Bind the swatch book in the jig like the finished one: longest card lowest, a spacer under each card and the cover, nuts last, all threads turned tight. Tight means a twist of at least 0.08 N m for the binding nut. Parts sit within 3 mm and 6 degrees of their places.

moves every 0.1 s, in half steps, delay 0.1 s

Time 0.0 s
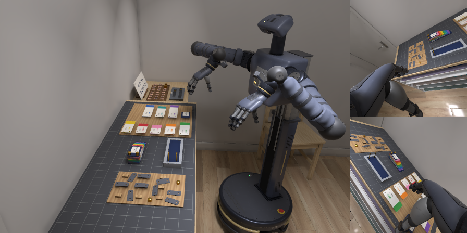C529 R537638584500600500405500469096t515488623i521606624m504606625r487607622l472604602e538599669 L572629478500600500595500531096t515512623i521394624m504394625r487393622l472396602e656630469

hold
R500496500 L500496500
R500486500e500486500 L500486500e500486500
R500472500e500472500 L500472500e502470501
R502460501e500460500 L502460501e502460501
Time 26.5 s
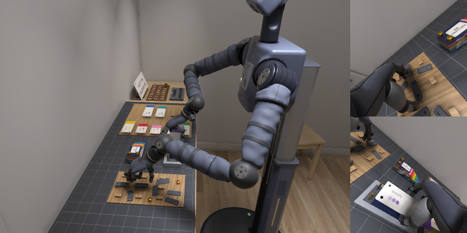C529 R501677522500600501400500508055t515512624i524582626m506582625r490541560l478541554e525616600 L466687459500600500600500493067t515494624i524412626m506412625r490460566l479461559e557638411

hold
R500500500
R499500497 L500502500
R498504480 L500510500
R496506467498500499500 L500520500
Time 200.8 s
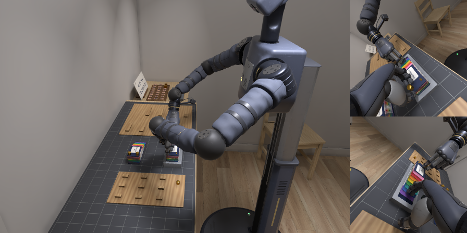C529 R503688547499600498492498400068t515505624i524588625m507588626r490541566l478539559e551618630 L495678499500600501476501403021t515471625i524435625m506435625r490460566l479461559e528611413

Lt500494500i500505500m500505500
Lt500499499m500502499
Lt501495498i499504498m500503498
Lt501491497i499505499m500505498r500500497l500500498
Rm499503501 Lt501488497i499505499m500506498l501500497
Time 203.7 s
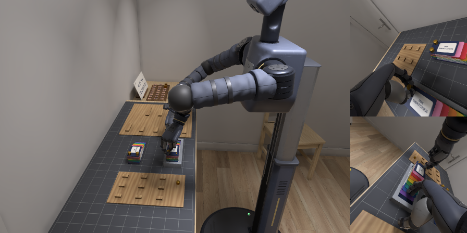C529 R503688548499600498493498400068t515505624i524588625m506588626r490541566l478539559e551618630 L495679500500600500569500572007t515464624i524443624m507440626r490457556l478458551e507590450

L499500497499598502500
L498500499500590500500e508462444
L498500499500576500500e517492432
L497500497502552501500e518508441
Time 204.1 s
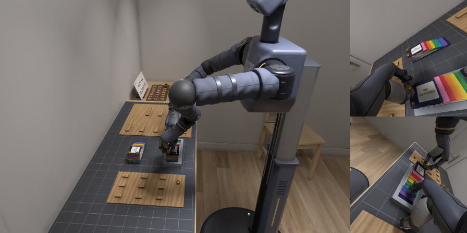C529 R503688548499600498492498400068t515505624i524588625m506589626r490541566l478539559e551618630 L495679500500600499600500508008t515464624i524443624m507440626r490457556l478458551e508582439

L497500497502522501500
hold
L496500501
hold
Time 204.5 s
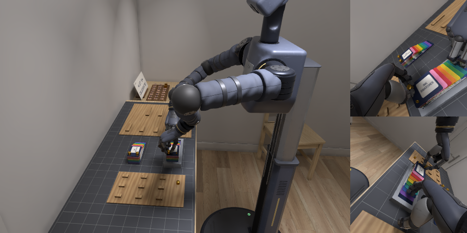C529 R503688547499600498492498400068t515505624i524588625m506588625r490541566l478539559e551618630 L495679500500600500599500484008t514464624i524443624m507440626r490457556l478458551e510583431

Lt500495498i500501500m500503498
L496500499500500500500t501500500i500499500m500501500
Lt500501500i500498500m500498500
Rm500502500 Lt500502500i500497500m500497500
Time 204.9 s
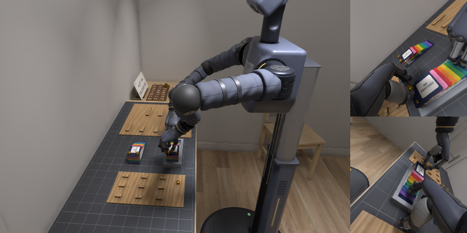C529 R503688547499600498492498400068t515505624i524588625m506588625r490541566l478539559e551618630 L495679500500600500599500484009t515465624i524443625m507440626r490457556l478458551e510582431

Lt500503500i500496500m500496500
Lt500503500m500496500
Rm500502501
Ri500500501 Lt500502500i500498501r500501502l500501502
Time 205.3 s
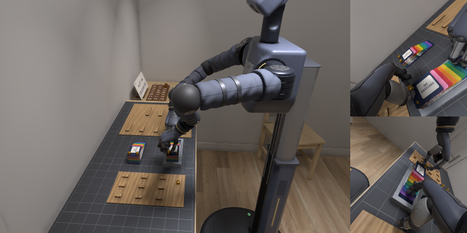C529 R503688548499600498492498400068t515505624i524588625m506589624r490541566l478539559e551618630 L495679500500600500599500484017t515469624i524439624m507436626r490457556l478458551e510582431

Rm500502502 L499500502500486500500r500502506l500501503
L499500502500460500500i500498501r500501505l501503504
Ri500501500 L497502501500434500500m500501500r500501503l501501505
Rm500502501 L497502501500414500500r500500502
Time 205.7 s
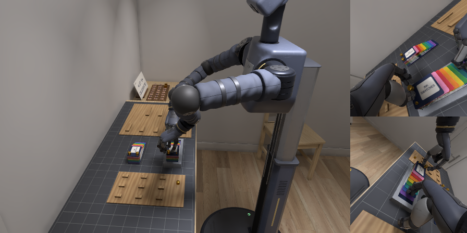C529 R503688548499600498492498400068t515505624i524587626m506588625r490541566l478539559e551618630 L495678500500600500600500498020t515470624i524437625m507435626r490459560l478460554e510585434

L497500501501404498500i500499500r500500502l500500503
L497496501500402500500r500500502
L498494499498402499500r500500502l500500502
L498494499498402499500r500500502
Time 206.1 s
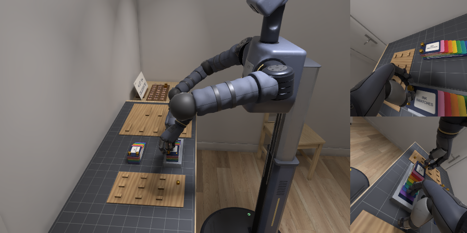C529 R503688548499600498492498400068t515505624i524588626m506589625r490541566l478539559e551618630 L494678500500600501578500563020t515470624i524436626m507435626r490459563l479461558e509595444

Rm500501501 L498496499500402500500r500500502e503524541
L498498499500402500500e497498541
L496500499500402500500r500501501e493484540
L496500499500402500500e496492524
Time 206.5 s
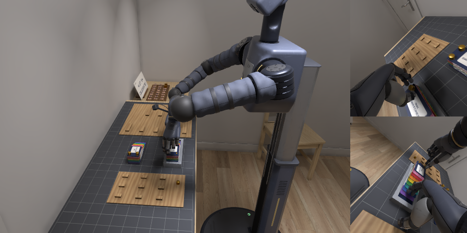C529 R503688547499600498492498400068t515505624i524588626m506588625r490541566l478539559e551618630 L494677500500600500513500599020t515470624i524435626m507435626r490459565l478461560e509600453

L496500499500402500500
L499502497501404498500e503506497
L499502497503404499500
Rm500501502 L496500499502402501500
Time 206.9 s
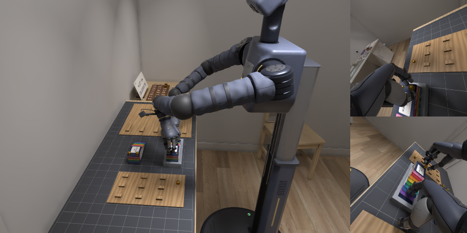C529 R503688548499600498493498400068t515505624i524588626m506589625r490541566l478539559e551618630 L494677500500600500442501582020t515470624i524435626m507435626r490460566l478461560e509600456

L499500497500402500500
L499500496500402500500
L501502498500402500500
L501502498500402500500
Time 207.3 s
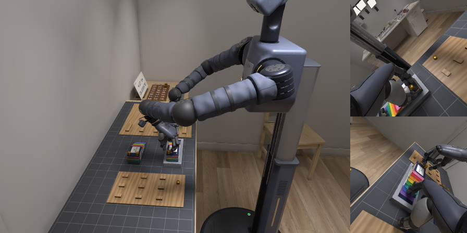C529 R503688547499600498493498400068t515505624i524588626m506588626r490541566l478539559e551618630 L494677499500600500402500520020t515470624i524435626m507435626r490460566l478461560e511604448

L501502498502402501500
L501504498502402501500
Rm500502501 L501508498500404500500
L500510500500404500500
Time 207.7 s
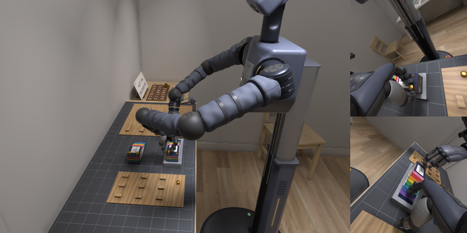C529 R503688547499600498493498400068t515505624i524588626m506588626r490541566l478539559e551618630 L494677499500600500415500447020t515470624i524435626m507435626r490460566l478461560e516607431

L502508501502410501500
L502502501502424501500
L502500501502448501500
L499500502502476501500
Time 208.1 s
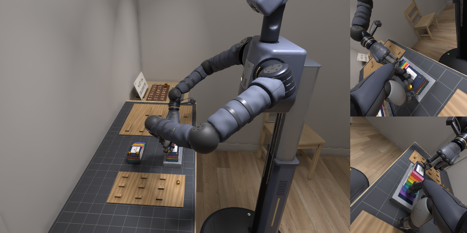C529 R503688547499600498492498400068t515505624i524588626m506588625r490541566l478539559e551618630 L494679499501600500466500406020t515470624i524435626m507435626r490460566l478461560e525608415

hold
L499502502
Rm500502501
Lt500495500i500506500m500506500
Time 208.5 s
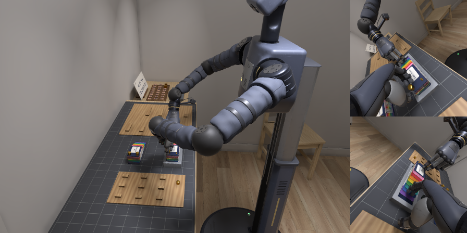C529 R503688547499600498492498400068t515505624i524588626m506588625r490541566l478539559e551618630 L494679499500600501476501403020t515470624i524435626m507435626r490460566l478461560e526608413

hold
Lt500495500i500506500m500506500
Lt500496500i500504500m500504500
Lt501496499i499503499m499502499
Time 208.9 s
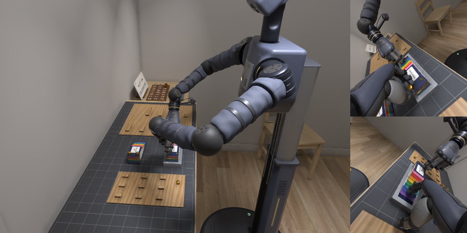C529 R503688547499600498492498400068t515505624i524588626m506588625r490541566l478539559e551618630 L495679499500600501476501403010t515467625i524441626m507441626r490460566l478461560e526608413

Lt501492497i499504498m499504497r500500498l500500498
Lt501489496i499505498m499505497r500500497l501500497
Rm500502501 Lt501491497i499504498m500504498r500500497
L498500499500516500500t501493498i499504499r500500497l501499497
L498500499499540502500r500500497
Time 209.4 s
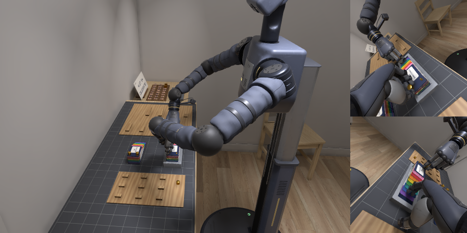C529 R503688547499600498492498400068t515505624i524588626m506588625r490541566l478539559e551618630 L495679499500600501474501403008t515465624i524442625m506442625r490460563l479461557e526608413

L497500501497566501500r500500497l500500498
L497500501498586499500t500493498r500500497l500500498
L497500501500596500500
L498500499500598500500t499492497i499505498m500504498r500499498l500499498
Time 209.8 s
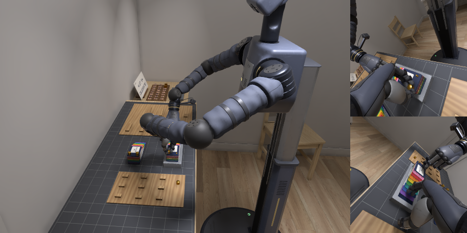C529 R503688547499600498492498400068t515505624i524588626m506588625r490541566l478539559e551618630 L494679499500600500428500430008t516465624i524442626m506442625r490460559l479460554e520609423

Rm500502501 L498500499498598499500t499490497i499506498m500505498r500499498l500499498
L497500501498598499500
L497500501500598500500r499499499l500499498
L497500501500600500500
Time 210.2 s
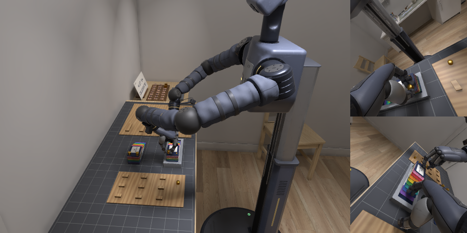C529 R503688548499600498492498400068t515505624i524589626m506588625r490541566l478539559e551618630 L494679499500600500400500498007t515465624i524443625m506442625r491459557l478459552e513607441

Ri500499500 L497500501497600501500r499499499
L497500501497598501500
L497500501500598500500
L497500501500598500500m500506498r500498499
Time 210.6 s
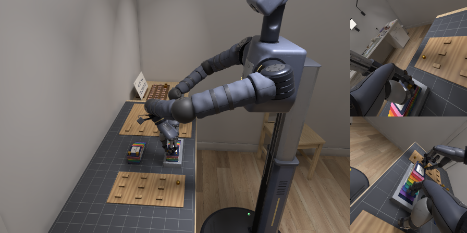C529 R503688548499600498492498400068t515505624i524588625m506589625r490541566l478539559e551618630 L494679500500600500426500567007t515464624i524443625m506442625r490458556l478458551e510603454

L497500501500598500500
L497500501500598500500
L497500501500598500500
L497500501500598500500
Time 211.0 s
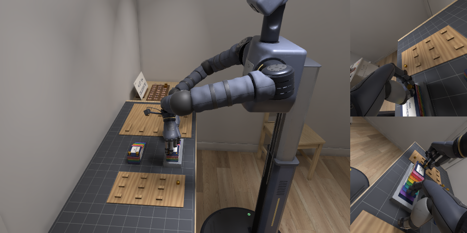C529 R503688548499600498492498400068t515505624i524588625m506588625r490541566l478539559e551618630 L494679500500600500492500600007t515464624i524443625m506442626r490457555l478458550e508598457

L499502502500598500500
L499502502502598501500e495468471
L499500502503598499500e503494442
L499500502500598500500e506500437
